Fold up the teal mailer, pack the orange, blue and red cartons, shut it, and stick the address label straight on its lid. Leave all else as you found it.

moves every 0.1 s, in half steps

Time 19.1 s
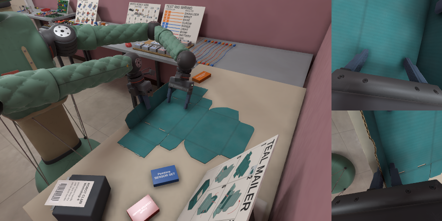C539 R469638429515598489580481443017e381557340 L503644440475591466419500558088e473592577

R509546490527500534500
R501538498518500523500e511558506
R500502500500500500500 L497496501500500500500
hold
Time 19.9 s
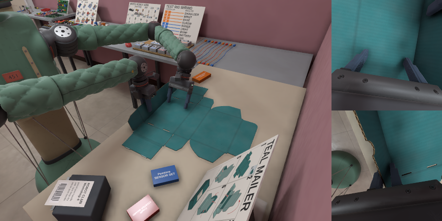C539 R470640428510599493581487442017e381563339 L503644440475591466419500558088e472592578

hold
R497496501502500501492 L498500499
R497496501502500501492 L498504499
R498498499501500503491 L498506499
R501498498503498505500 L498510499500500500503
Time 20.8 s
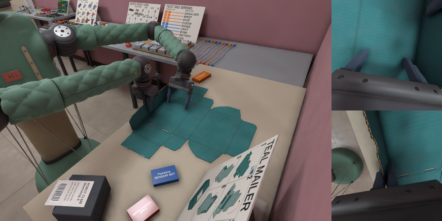C539 R471640427504600498584496445007e382566339 L503644440475590465419500558088e473592577

R506500494506498508500
R503498497
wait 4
R499500497
R499504497
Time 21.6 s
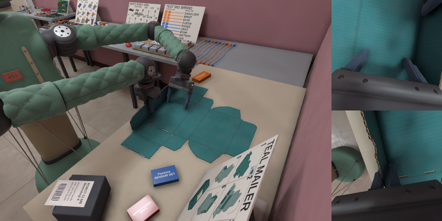C539 R472640427500600500584500446013e382568339 L503644440475590465419500558088e473592578

R498510499
R498498499 L498498499500500500500
hold
hold
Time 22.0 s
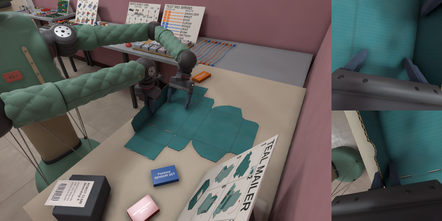C539 R473641427500600500584500446013e382568339 L504644440474590465419500558090e472592578

hold
L496498501
hold
R498494499
R498492499
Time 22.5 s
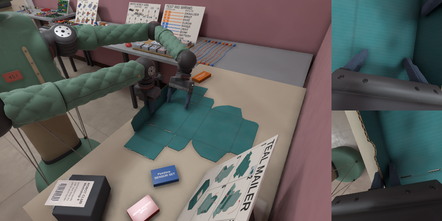C539 R472640427500600500584500446013e382568339 L504644440475590465419500558091e472592578

R498490499500500500493
R498490499500500500493
hold
R496496501501500503500
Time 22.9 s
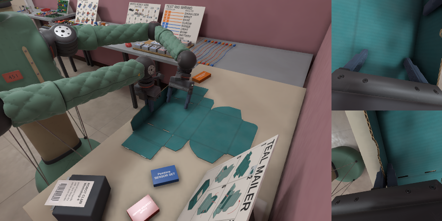C539 R473639426501600500584499446005e382567339 L503644440474590465419499558091e472592578

hold
hold
hold
hold
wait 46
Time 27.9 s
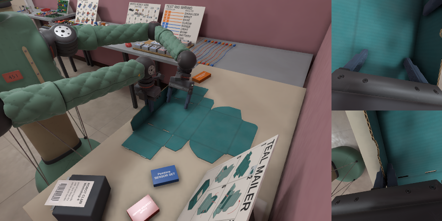C539 R472639427500600500584500446005e382567339 L503644440474590465419499558091e472592578

L506486496508480507492
L516472488516460516464
R498496499 L528468480520444521500
L536474474525434527473
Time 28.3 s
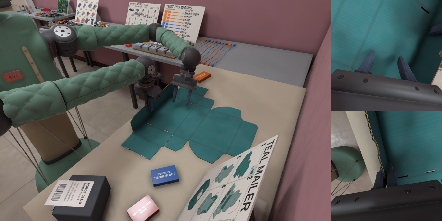C539 R473639426500600500584500446005e382567339 L508640437473591468406482527045e475593573

L544484468529428528500
L552490464531426529484
L552494462531426527500e530520426
L552496464532426525486e528514427
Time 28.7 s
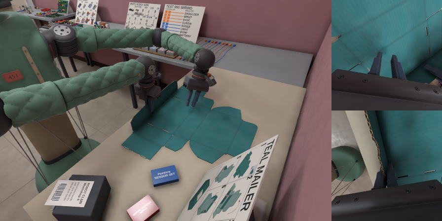C539 R473639426500600500584500446005e382567339 L520639430469591473414461468013e481597560

L549500465532426523500e526512426
L547504467531430523492
L538508474525440519500
L527512481521452513500
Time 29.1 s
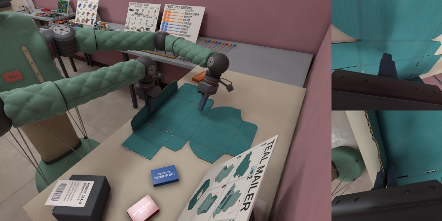C539 R473639426500600500584500446005e382567339 L530641423466591477448462424000e486599547

L512516489513474506500
L501516496
L497510501500498500500
hold
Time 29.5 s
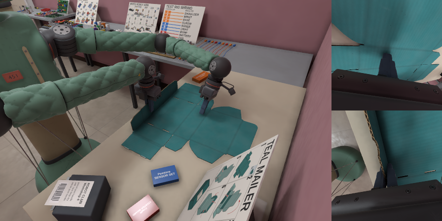C539 R473639427500600500584500446005e382567339 L531644422466591478455463418000e486600544

hold
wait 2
R496498499
R495498496 L497496497
L497496495
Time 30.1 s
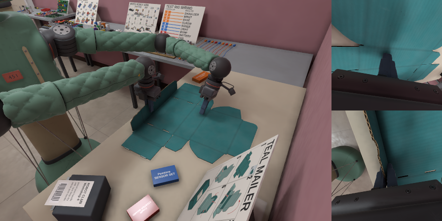C539 R472639426500600500584500446005e382567339 L531644422466591478455463419000e486600544

hold
hold
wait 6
L497500503
L498504506503500499500
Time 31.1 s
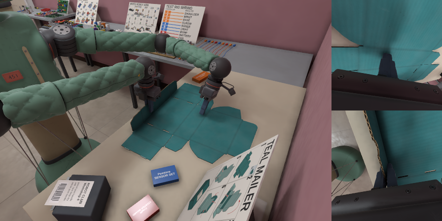C539 R472639426500600500584500446005e382567339 L531644422466591477455463419000e486600544

L499504504
R498498499500500500505 L499506502
hold
hold
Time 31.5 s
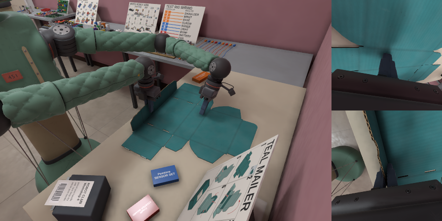C539 R472639426500600500584500446010e382567339 L531645422467592478455464418000e486600544

hold
R501496498500500500490
hold
R498496499 L497504501
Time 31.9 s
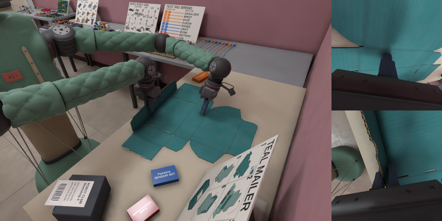C539 R472639426500600500584500446009e382567339 L532645422467592478455464418000e486601544

hold
R496498501
hold
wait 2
R496486501503500503500
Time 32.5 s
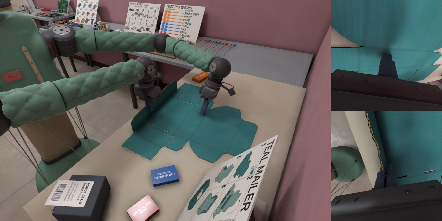C539 R473639426501600500584499446003e382567339 L531645422467592478455464418000e486601544

R498472499503498505500
R504444495504498506500
R512420489504500508500e510478516
R525406481504500508500e510468520
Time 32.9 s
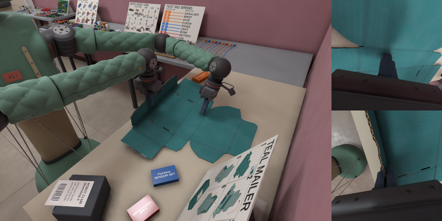C539 R474628425496600502585504447003e382563340 L532645422467592478455464418000e486600544

R540402473504500508500e516470528
R556410463504502506500e521478534
R567420456504502506500e529482545
R571436456503502505500e531486552
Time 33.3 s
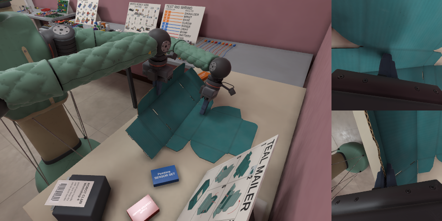C539 R485609417488599507584513448003e385556345 L532645422467592478455464418000e486601544

R564456460501502503500
R553470467502502501500
R538480474 L495504503
R511492491499502497500 L495494503
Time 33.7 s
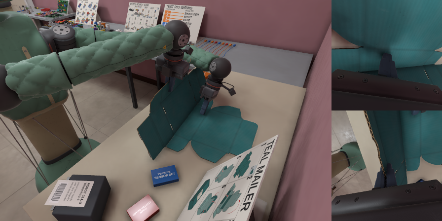C539 R497602410486599509584517449003e389555353 L532645422467592478455464418000e486600544

R490500505 L498482506499498502500
R477506513497502497500 L508458513490498505500
R474506515497502497500 L527438521478498510500e498488514
R477504513 L547434536467496512500e494492523
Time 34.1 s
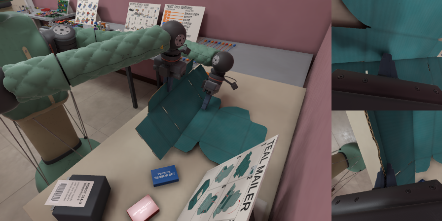C539 R494604413488599508584515448003e387555350 L535637425464588470457456421000e486598548

R482500511499500497500 L563438552459496516500
R487472508497500495500e502488507 L573458566456496517500
R491438503494500492500e499466510 L582474573455496517500
R489422503494500492500e496458511 L583490569455496515500
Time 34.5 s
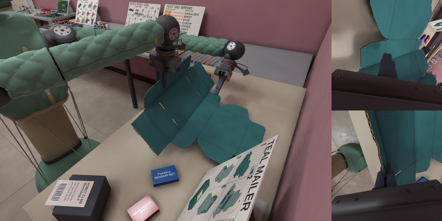C539 R491598414492600505584510447003e385550348 L551628439455569443467428439000e482599556

R489424503494500492500 L576506552458494514500
R491422503495500490500 L563532525464494514500
R492430504495500490500 L542552499472496510500
R493454502 L520556483482498505500
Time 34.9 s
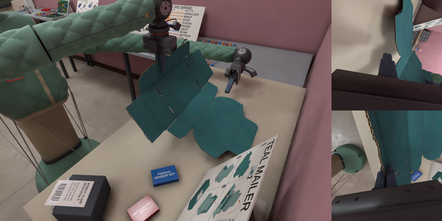C539 R490582415499600501585502447003e382540348 L565634445452546425476411461000e482607552

L504544482
L497524489
L497504497500500500500
hold
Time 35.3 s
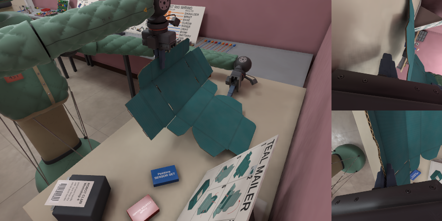C539 R489581415499600501585501447003e382539348 L567641443452544424477410463000e482610549

hold
R498496499 L482496477
L470496457e503510478
L464496448e504512476
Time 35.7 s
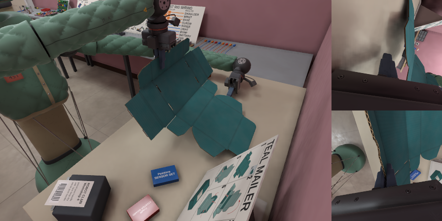C539 R490580415499600501585501447003e382540348 L563641438452544424477410463000e483611549

R493504502499500497500 L465494451e504512474
R484540510e508522501 L465494451
R474578517500500500500e509542492 L467494453
R469596517e508556488 L478498470
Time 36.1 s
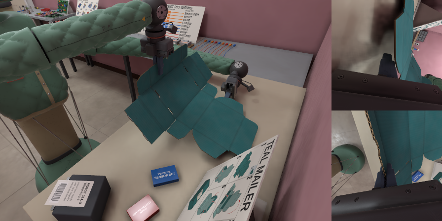C539 R487590417500600500585500447003e381543346 L556641427452544424477410463000e483612548

R469596519e506558487 L492496491
R467596519e509560490 L496488501500498506500
R466596521e509560492 L496482501503498511500
R466598521e511560497 L496480499504500514500
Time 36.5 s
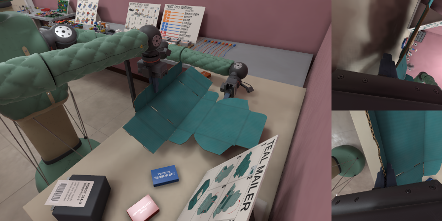C539 R480612421500600500584500446003e381553341 L556640426450542424481409462000e483612547

R467596519e511560499 L498480499504500514500
R467596519e512562502 L498480499504500514500
R469590517e511558504 L496478499504500514500
R477566513 L491466503504500514500
